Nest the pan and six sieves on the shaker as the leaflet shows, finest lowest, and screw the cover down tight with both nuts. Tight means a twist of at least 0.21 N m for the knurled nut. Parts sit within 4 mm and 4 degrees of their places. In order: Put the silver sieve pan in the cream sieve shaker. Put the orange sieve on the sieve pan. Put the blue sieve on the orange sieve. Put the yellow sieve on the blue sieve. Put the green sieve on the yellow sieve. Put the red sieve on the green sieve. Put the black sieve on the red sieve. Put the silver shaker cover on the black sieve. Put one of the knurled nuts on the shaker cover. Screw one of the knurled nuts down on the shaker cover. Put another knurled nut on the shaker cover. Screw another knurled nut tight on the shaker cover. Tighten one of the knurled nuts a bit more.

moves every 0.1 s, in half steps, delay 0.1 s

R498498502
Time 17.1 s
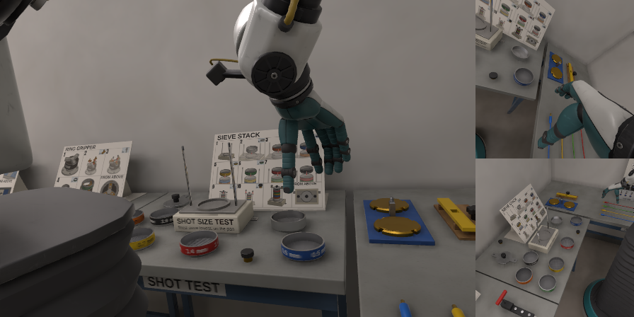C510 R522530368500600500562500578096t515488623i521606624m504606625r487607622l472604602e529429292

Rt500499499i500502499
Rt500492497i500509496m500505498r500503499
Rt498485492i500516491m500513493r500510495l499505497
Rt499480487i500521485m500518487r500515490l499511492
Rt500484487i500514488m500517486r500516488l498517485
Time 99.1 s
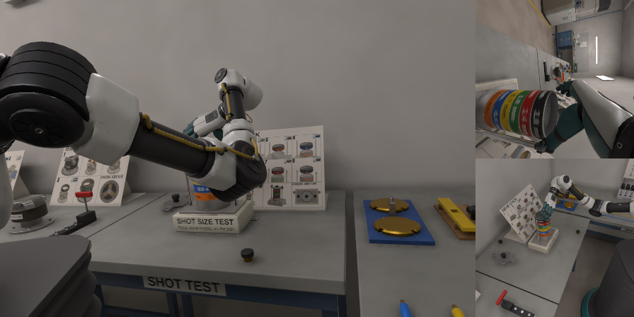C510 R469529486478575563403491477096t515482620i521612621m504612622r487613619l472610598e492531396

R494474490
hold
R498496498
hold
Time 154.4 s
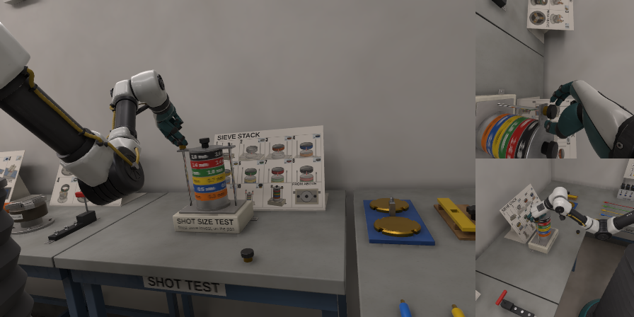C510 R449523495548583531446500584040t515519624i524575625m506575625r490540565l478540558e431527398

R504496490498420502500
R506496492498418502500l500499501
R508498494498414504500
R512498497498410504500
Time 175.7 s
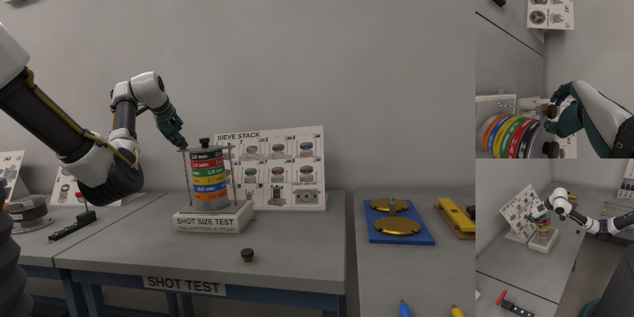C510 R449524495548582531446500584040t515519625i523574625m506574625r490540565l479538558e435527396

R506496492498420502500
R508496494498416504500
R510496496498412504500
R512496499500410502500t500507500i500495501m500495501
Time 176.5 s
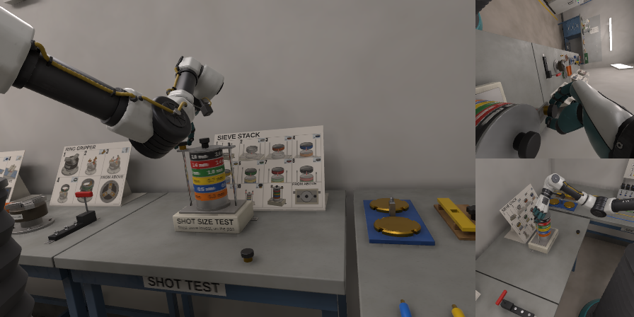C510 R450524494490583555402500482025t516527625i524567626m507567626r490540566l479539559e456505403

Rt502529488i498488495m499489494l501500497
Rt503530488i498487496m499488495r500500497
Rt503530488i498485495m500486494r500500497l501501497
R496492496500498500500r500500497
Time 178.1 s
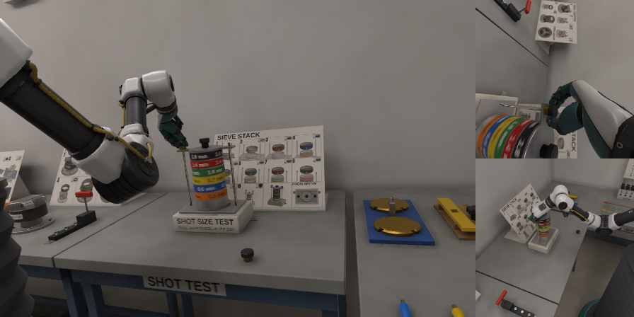C510 R450524494545584531444500583022t514529624i524566625m506566625r490542556l478542551e436526396

R496494510500590498500
R496494510500596498500
R498494510500594498500
R500494510502592498500
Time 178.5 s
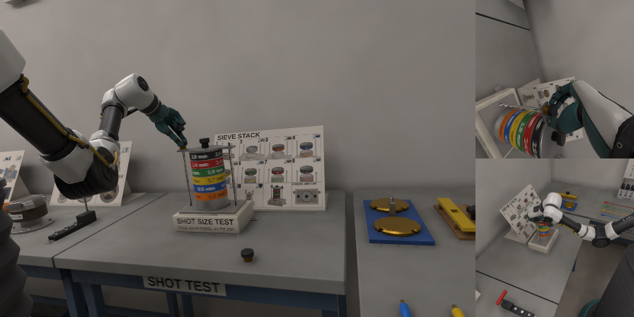C510 R449524495555584498503501600022t515529624i524566625m506566625r490542556l478542551e414524406

R502494510502590496500
R502494508500584496500
R504494506500574498500
R502492504502548498500
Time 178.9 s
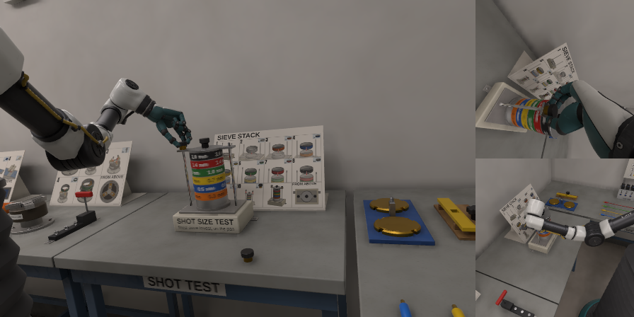C510 R449524495543583465562501579022t515529624i524566625m506566625r490542556l478542551e406510419

hold
R500492500502506498500
hold
hold
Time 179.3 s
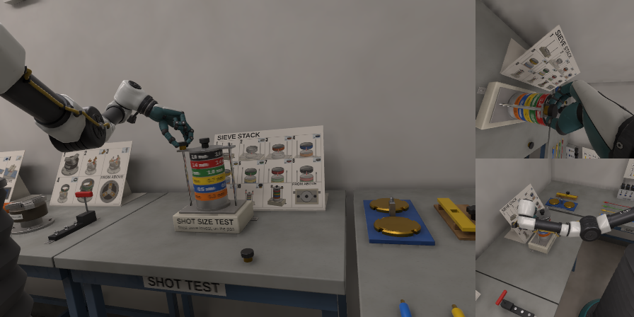C510 R449524495535583457577500564022t515529624i524566625m506566625r490542556l478542551e406503424

Rt505527490i498488497m500489496r500501500
Rt502512497i499495499m500495498
Rt500499500i500501500m500501500r500499500
Rt500497500i500503500m500503500r500499500
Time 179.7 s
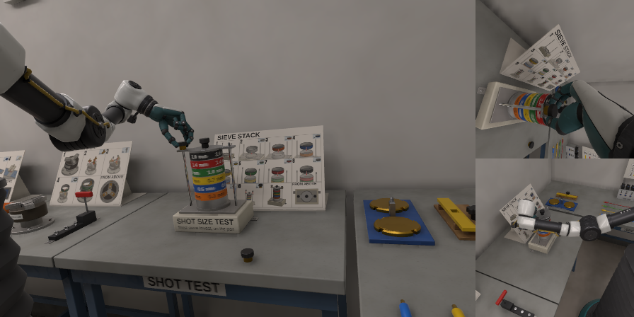C510 R449524495535583457577500563023t515528624i524566625m506566625r490543556l478542551e406502424

Rt500496500i500505500m500505500
Rt500490499i500511500m500510500r500500503l500499501
Rt501490499i500506500m500507500r500499504l500498505
Rt501494500i499503500r500499507l500499504
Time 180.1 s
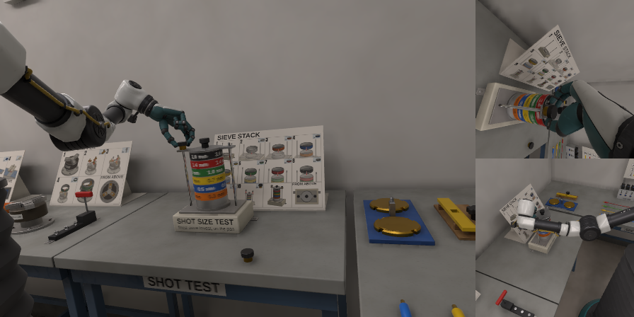C510 R449524496535583457577500563035t514522624i524572625m506572625r490542557l478541551e406502424

Rt500499500i499500500m500501500l500499502
Rt500502500r500500504l501499503
Rt500502500
Rr500500502
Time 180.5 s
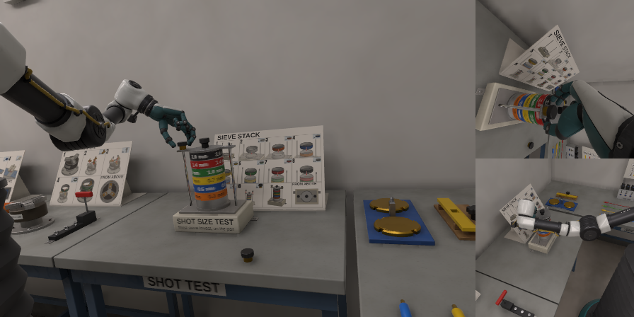C510 R449524496535583457578500563044t515516624i523576625m506576625r490541564l478539556e406502424

Rl500500502
hold
R498480498
R498458498
R498448490502498498500
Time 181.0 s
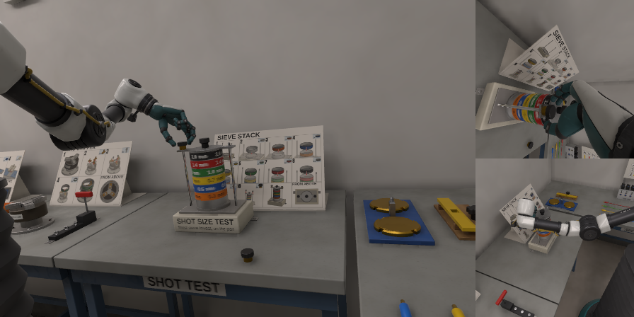C510 R449522496535583457578500563043t515517624i523576625m506576625r490541566l479539559e406502424

R503452480502496498500
R508466462504492498500
R515476447506490498500
R519494427504490496500
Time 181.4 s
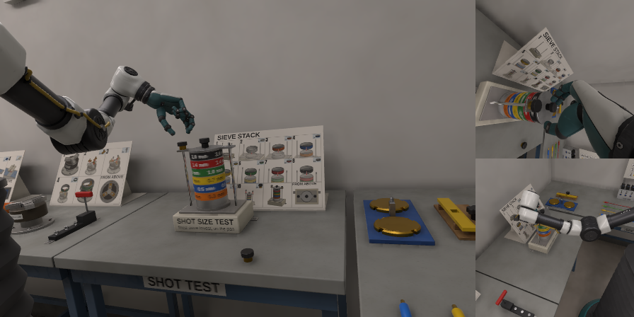C510 R451513491538584461575497566043t515517624i523576625m506576625r490541566l479539559e407504423

R526506415504490496500
R530520407502490496500
R532532407502488496500
R536546412500488496500
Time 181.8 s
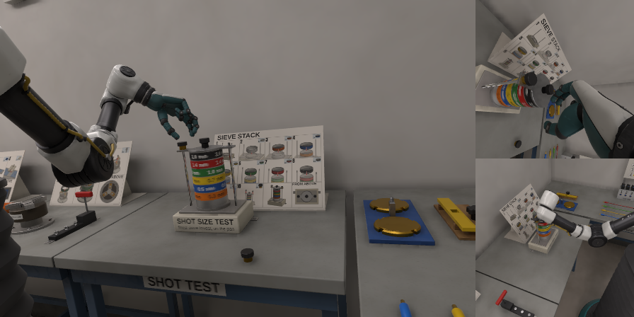C510 R457517474543584467569493572043t515517624i523576625m506576625r490541566l479539559e412520411

R538554418498488496500
R538562424498488496500
R537568430498486498500
R537572434498486498500
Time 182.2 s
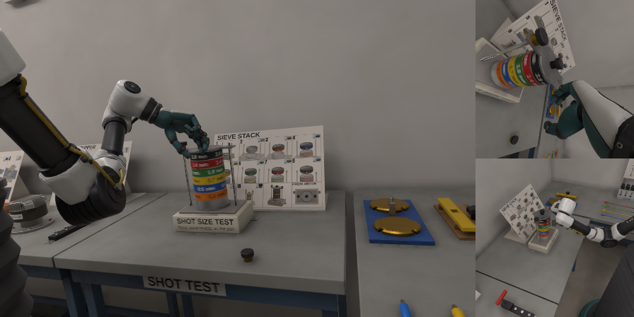C510 R466529457548583471562491578043t515517624i523576625m506576625r490541566l479539559e424534390

R539574438496486498500
R539576438496486498500
R539578440496486500500
R539578442496484500500
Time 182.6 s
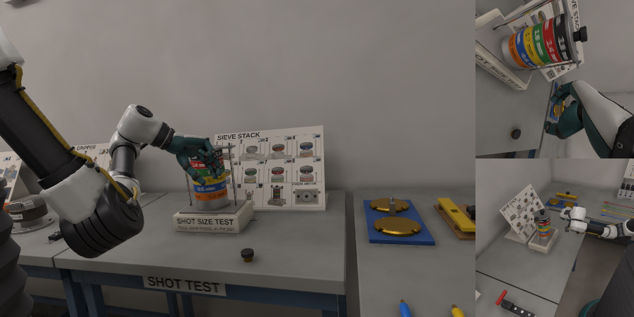C510 R475546444552581474553493585043t515517624i523576625m506576625r490541566l479539559e439538366

R539578444496484500500
R539580446496484502500
R541580448496484504500
R538576452496482504500
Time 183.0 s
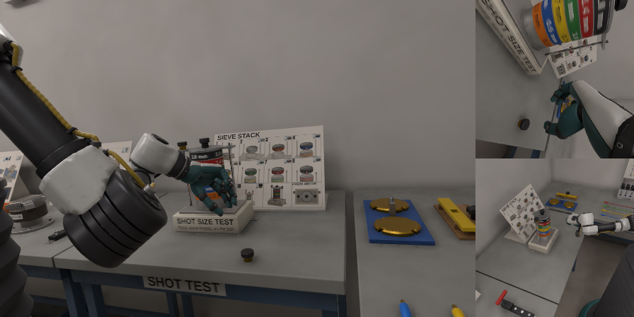C510 R484563433554581478543496590043t515517624i523576625m506576625r490541566l479539559e455531344

R534568458498482506500
R528556467498486506500
R521542477498488506500
R513526489
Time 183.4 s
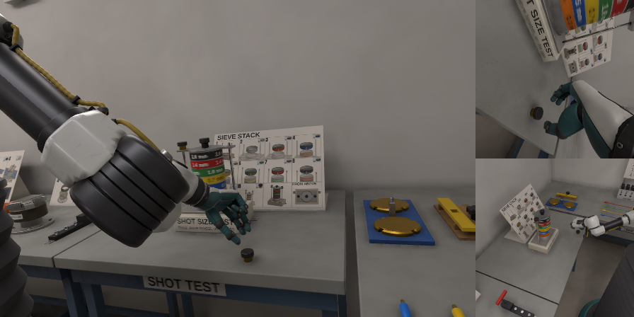C510 R491577425554582482532499595043t515517624i523576625m506576625r490541566l479539559e465519333

hold
hold
hold
hold
hold
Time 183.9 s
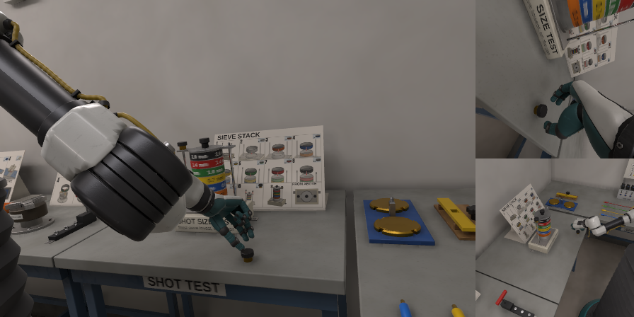C510 R492579423553583483530500595043t515517624i523576625m506576625r490541566l479539559e467517331

R500498504
hold
R498498504
hold
hold
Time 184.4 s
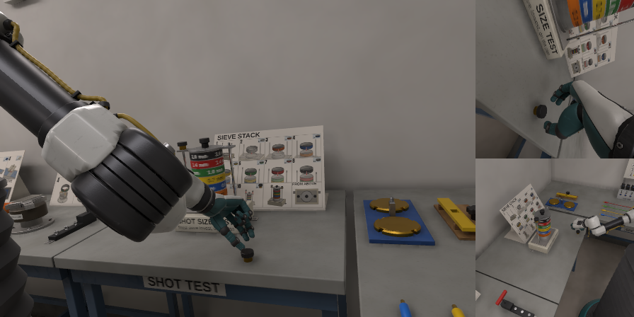C510 R492580424553583483530500595043t515517624i523576625m506576625r490541566l479539559e466518332

R498514498500498500500
R498528496
R498532496
R498526500
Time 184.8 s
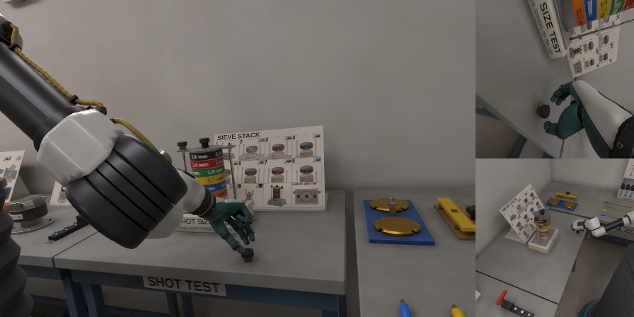C510 R492583423553583483529500596043t515517624i523576625m506576625r490541566l479539559e464520331

R496514502
hold
hold
Rt500506500i500495500m500494500
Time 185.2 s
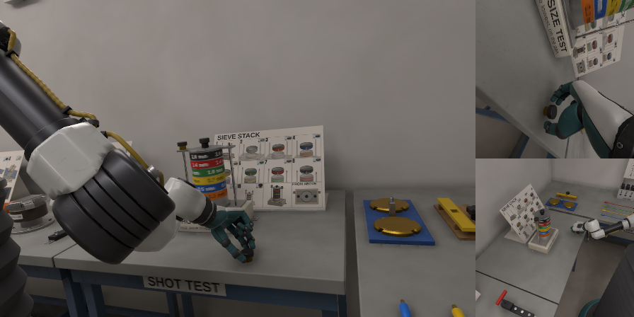C510 R492586423553583484529500596043t515517624i523576625m506576625r490541566l479539559e461523331

Rt500512500i500489500m500488500
Ri500489500m500488500
Rt500510500i500490500m500493500
Rt500499500i500501500m500499500
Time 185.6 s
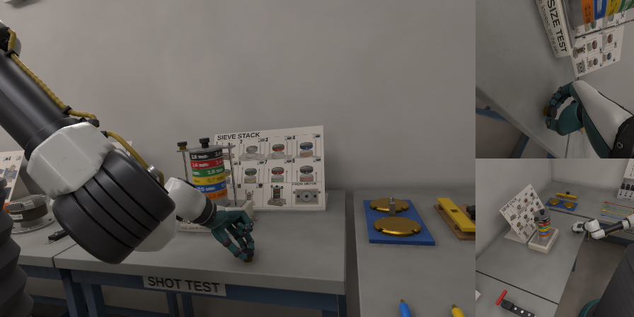C510 R492586423553583484529500596025t515526625i524566625m506566626r490541566l479539559e461523331

Rt501511497i499497499m500495498r500500499l500500499
Rt502523492i498491497m500489495r500500497l501500498
Rt503530488i498486495m499486493l501501497
Rt503528489m499485493r500500497
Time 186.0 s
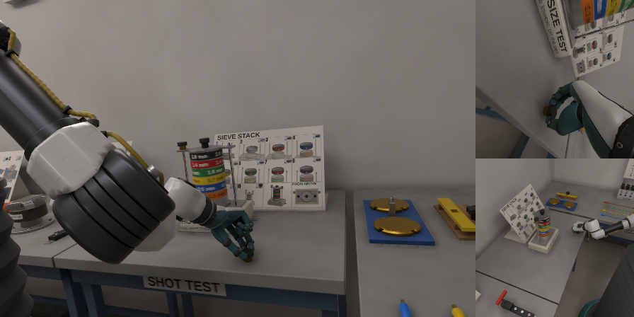C510 R492586423553583484529500596023t515528624i523566625m506566625r490541564l479539558e461523331

Rt503529489i498484495m499483493r500500497l500500498
Rl500500498
Rr500500497l500500498
hold
R500496502m500485493r500501497l500501498
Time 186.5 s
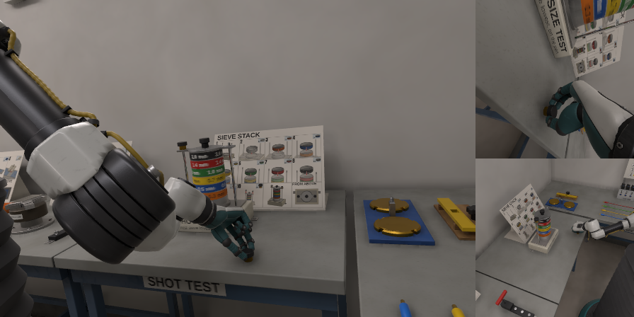C510 R492586423553583484529500596022t516528624i523565625m505565625r490540560l479540554e461523331

R502476508500496498500
R505454516500490498500
R514442537500482500500r499501498l500501498
R523440557500474500500
